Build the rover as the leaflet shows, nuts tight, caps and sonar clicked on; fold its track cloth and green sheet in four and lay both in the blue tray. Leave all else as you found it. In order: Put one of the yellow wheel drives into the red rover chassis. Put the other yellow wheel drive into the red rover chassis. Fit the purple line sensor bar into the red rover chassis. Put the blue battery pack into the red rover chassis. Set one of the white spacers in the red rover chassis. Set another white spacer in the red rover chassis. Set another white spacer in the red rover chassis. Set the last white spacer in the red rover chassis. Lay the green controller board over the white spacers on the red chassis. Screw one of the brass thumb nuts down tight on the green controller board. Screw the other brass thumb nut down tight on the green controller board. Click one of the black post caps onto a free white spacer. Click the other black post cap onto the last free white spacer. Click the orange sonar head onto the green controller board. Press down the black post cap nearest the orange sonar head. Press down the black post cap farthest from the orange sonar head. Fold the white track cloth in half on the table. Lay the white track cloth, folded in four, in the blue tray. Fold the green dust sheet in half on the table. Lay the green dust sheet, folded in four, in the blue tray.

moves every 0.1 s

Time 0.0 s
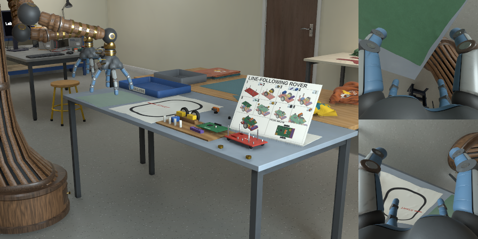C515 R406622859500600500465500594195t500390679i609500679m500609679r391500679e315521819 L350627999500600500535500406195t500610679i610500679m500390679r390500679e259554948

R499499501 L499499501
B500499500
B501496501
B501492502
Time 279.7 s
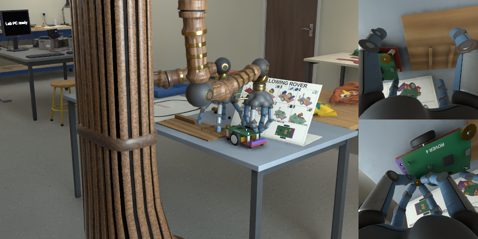C515 R588649755500600500554500584019t500479676i519502675m498517675r482498675e518591679 L550653791500600500402500520195t500610678i610500678m500390679r390500678e449591765

Rm500497498
Ri496500498m500496498
Rt500503499r504502498
Ri495500497
hold
Rr505502498
Rm501495498
Ri495500498
Rt500498499i499500498m501500498r500502498
Rt500497499i500500498m500501498
Ri500500498m500501498r499502498
Rt500498500i501500499m500502499r499501499
Rm500503501
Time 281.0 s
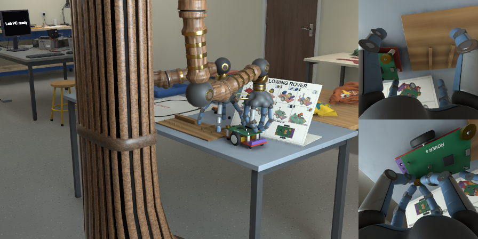C515 R589649755500600500554500584024t500476676i520502673m499519673r480500673e518591679 L550653791500600500402500520195t500610678i610500678m500390679r390500678e449591765

Ri502500501r498499501
Rm500502502
Rt500498501i505499503m500505503r495499503
Rt500496503i507499504m501507504r493500504
Rt500496503i507498504m501507504r493501504
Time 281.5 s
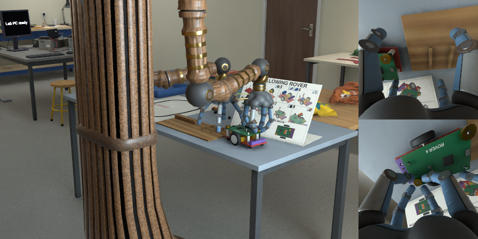C515 R589649755500600500554500584033t500473678i526501677m499526677r474499677e518591679 L550653791500600500402500520195t500610678i610500678m500390679r390500678e449591765

Rt500497501m501505502r495501502
Rt500498500i503499501r497501501
Ri502500501m500502501
Rt500499501
Rr499500500
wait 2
R498500499
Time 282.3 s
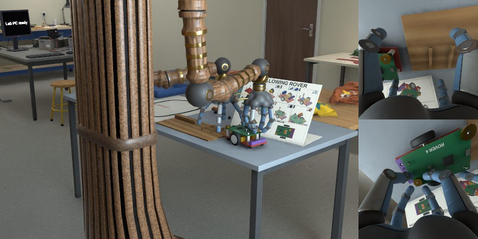C515 R588649755500600500554500584041t500470679i530500679m500530679r470500679e518591679 L550653791500600500402500520195t500610678i610500678m500390679r390500678e449591765

hold
R499499499
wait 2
Rt500502500i499500500m500498500
Rt500507500i493500500m500493500r506500500
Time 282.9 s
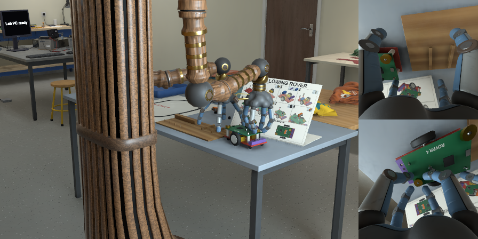C515 R588649755500600500554500584038t500471679i530500679m500529679r470500679e517591679 L550653791500600500402500520195t500610678i610500678m500390679r390500678e449591765

Rt500512500i488500500m500487500r511500500
Rt500512500i488500500m500488500r512500501
Rt500506499i494500499m500493499r505500500
Rt500500499i499500499m500498499r506500499
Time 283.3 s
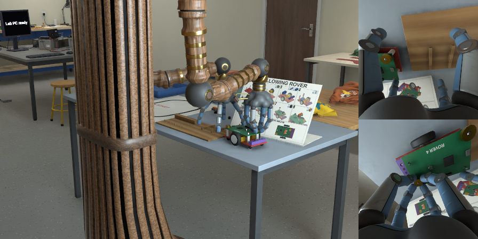C515 R588649755500600500554500584020t500480680i520500680m500520680r480500680e517591679 L550653791500600500402500520195t500610678i610500678m500390679r390500678e449591765

Rt500506496i492500496m501492495r506500496
Rt500510495i488500494m501487493r510500494
Rt500512494i484500491m500484491r513500492
Rt500512494i483499491m500483491r514500492
Rt500512494
Rm501483491
Rt500513493i482499490m501481489r516500491
Rt500515492i480499489m501478488r518500490
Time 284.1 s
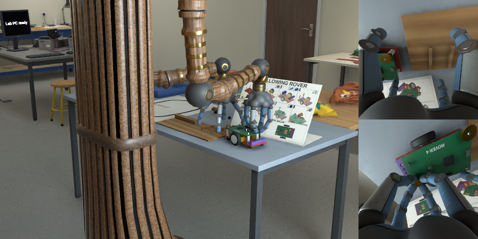C515 R588649755500600500555500584018t500481679i519500679m499519679r481500678e517591679 L550653791500600500402500520195t500610678i610500678m500390679r390500678e449591765

R499499500500504500500t500516491i479499488m501478487r519500489
R499499500500510500500
R499499500500513500500t500515492m501479488r518500490
R499499500500513500500t500512494i483500491m500483491r514499493
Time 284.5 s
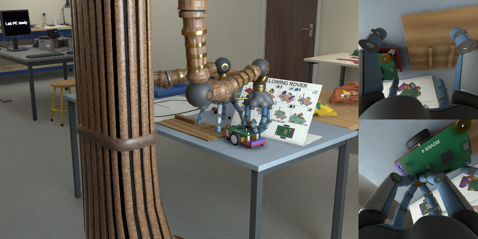C515 R588649755500600500567500575017t500481679i519499679m501518679r482501678e517591679 L550653791500600500402500520195t500610678i610500678m500390679r390500678e449591765

R499499500500513500500t500511495i485501492m499485492r511498494
R499499500500514500500i485502492m498484492r512497494
R499499500500514499500t500513493i483503490m497482490r514497492
R499499500500513499500t500514492i481504489m496481489r515496491
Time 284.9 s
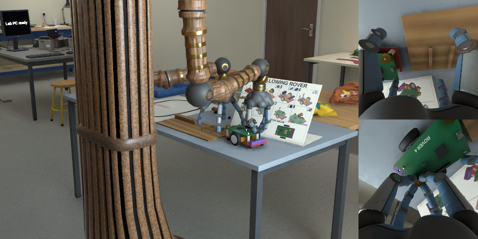C515 R588649755500600500580500559017t500481679i519497679m503518679r482503678e517591679 L550653791500600500402500520195t500610678i610500678m500390679r390500678e449591765

R499499500500509500500i481506489m494481489r515495491
R499499500500504500500r514493492
Ri482507490m493481490
Ri482508490m492481490r514492493
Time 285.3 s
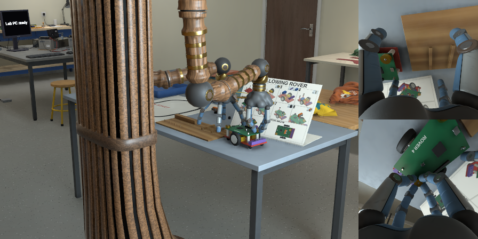C515 R588649755500600500583500555017t500482679i519497679m504518679r482503678e517591679 L550653791500600500402500520195t500610678i610500678m500390679r390500678e449591765

Rt500512493i483504491m496483490r512496493
Rt500506497i492503496m497492496r506497497
Rt500499500i500499500m501500500r500500499
Ri501500500m500501500r499500500
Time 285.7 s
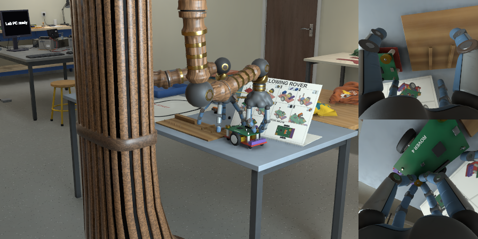C515 R588649755500600500583500555020t500480680i520496679m504519679r481504678e517591679 L550653791500600500402500520195t500610678i610500678m500390679r390500678e449591765

Rt500499500i502500500m500502500r498500500
Rt500498500m499502500r498500500
Rt500496500i504501500m499504500r496500500
Rt500492499i507502500m498508500r492498500
Ri506503499m497507499r494497500
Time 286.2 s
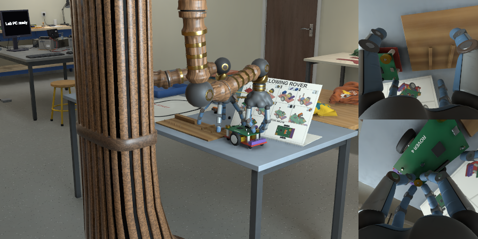C515 R588649755500600500584500555029t500475679i524497679m503524679r476503678e517591679 L550653791500600500402500520195t500610678i610500678m500390679r390500678e449591765

Rt500497500i504502500m497504500
Ri501502500
Rt500501500
Ri500501500
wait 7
Rt500503500i497500500m500496500r502499501
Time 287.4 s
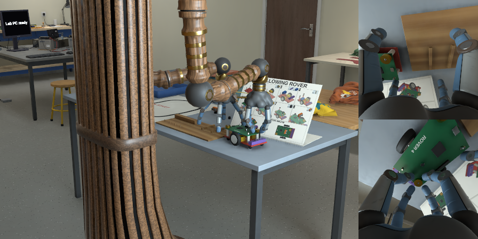C515 R588649755500600500584500555036t500473679i528500679m500528679r473501678e517591679 L550653791500600500402500520195t500610678i610500678m500390679r390500678e449591765

Rt500509500i491500500m500490500r508499501
Rt500509500r509500500
Rt500507497i490500495m500489495r510500495
Rt500508495i487500493m500486492r513500493
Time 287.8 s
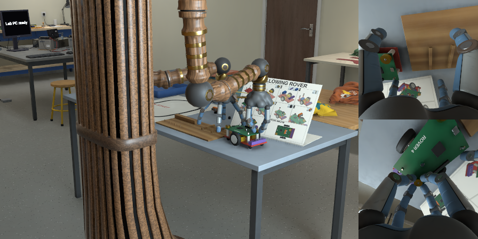C515 R588649755500600500584500555023t500480679i521500679m500522680r480500679e517591679 L550653791500600500402500520195t500610678i610500678m500390679r390500678e449591765

Rt500509495i487500493m500484491r512500493
Rt500509495m500483491
Rt500510495i487501493m500482490r512500494
Rt500511494i485501492m500481489r513500493
Ri484501491m500480488r514500492
Rt500512493i483501490m500479487r515500491
R499498500500502500500t500513493i482501490m500477487r516500491
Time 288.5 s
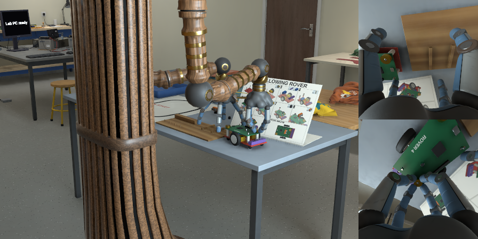C515 R588650755500600500584500555022t500480678i519499678m500521679r481500677e517591679 L550653791500600500402500520195t500610678i610500678m500390679r390500678e449591765

R499498500500508500500t500514492i481502489m500476486r517500490
R499498500500513500500m500475485r518500490
R499498500500515500500t500515491i479502488m499474484r519499489
R500499500500516501500t500516491i478503487m498473483r520498488
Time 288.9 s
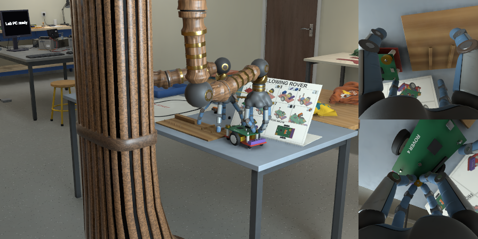C515 R588649754501600500591499541022t500480678i520498678m503522679r481502677e517591679 L550653791500600500402500520195t500610678i610500678m500390679r390500678e449591765

R500499500500516501500t500517490i477504486m496471482
R500499500500516500500i476505485m494470481r521496487
R500499500500517500500t500519489i475506484m492469480r522495486
R499499500500517500500i474507484m490468479r523494486
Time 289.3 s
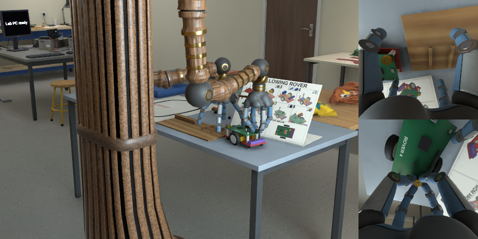C515 R588650755500600500598500518021t500480678i518498677m506521679r481503677e517591679 L550653791500600500402500520195t500610678i610500678m500390679r390500678e449591765

R499499499500516500500t500520488m490468478r526493484
R500499499500514500500t500521486m488468477r528492482
R500499499499509500500t500522486m486467476r529491481
Rt500523486i477504485m484466476r530491480
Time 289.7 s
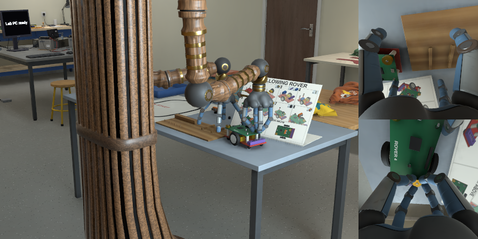C515 R588650755501600500600499499021t500480678i516500676m508520679r480504678e517591679 L550653791500600500402500520195t500610678i610500678m499389678r390500678e449591765

Ri477505485r531490480
Rm482466475r530490480
Rt500516491i484504491m487475484r523495487 Lm501501501
R500498499500501501500t500505498i495501498m496492497r507498497 Lm501502501
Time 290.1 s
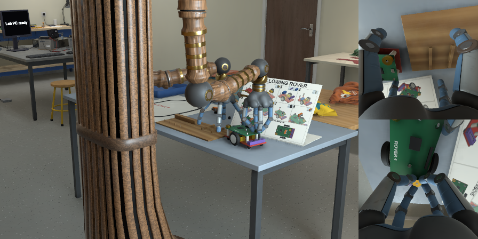C515 R588650755501600500600499499021t500480678i516500676m508520679r480504678e517591679 L550653791500600500402500520195t500610678i610500678m499389678r390500678e449591765

Rt500499500i501500500m500501500r499500500
R500499500500501500500t500498500i501500499m502505501
Rt500498499i501500499m502506501r498499500
Rt500498499i501501499m501505500r498499499 Lm501503501
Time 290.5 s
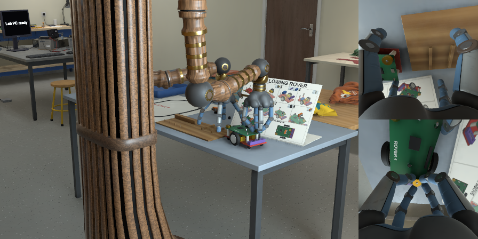C515 R589649755500600500600500498025t500477679i518499676m507521678r478505678e517591679 L550653791500600500402500520195t500610678i610500678m499389679r390500678e449591765

Rt500495500i506501501m499508501r494498500
Rt500495500i508501501m496506500r494497500 Lm502503501
Ri508500502m494504501
Rr498498501
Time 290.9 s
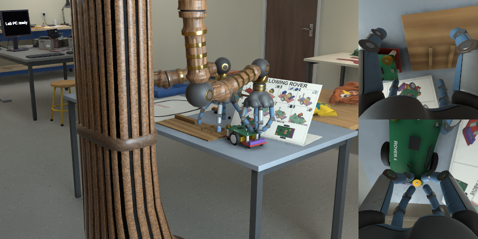C515 R589649755500600500600500498037t500472678i525500677m504528679r472502678e517591679 L550653791500600500402500520195t500610678i610500678m500390679r390500678e449591765

Rm497501500
Rt500500501i502500501m498500500
Rr500499500
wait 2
L498499499500501500500m502503501
hold
Lm502504501
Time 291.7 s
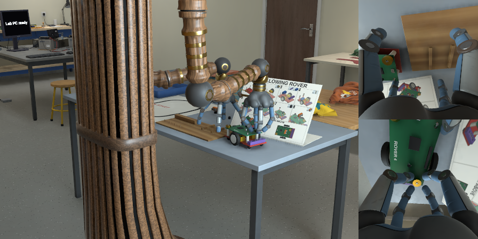C515 R588649755500600500600500498038t500471679i528500679m500529679r471500679e517591679 L549653791500600500402500520195t500610678i610500678m500389679r390500678e449591765

hold
hold
R498496500 L500499501m502504501
R498493500 L502497502
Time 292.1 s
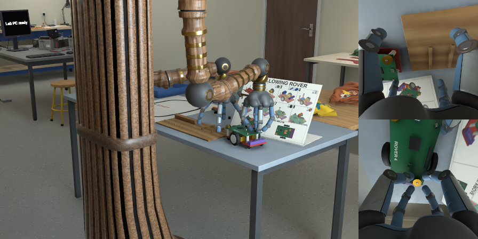C515 R588648755500600500600500498038t500471679i528500679m500529679r471500679e517591679 L550653792500600500402500520195t500610678i610500678m501391679r390500678e449591765

R499490499 L501491504
R500487499 L499485506m501502501
R499482500 L497479508m500499500
R499480500 L495477509m499497500
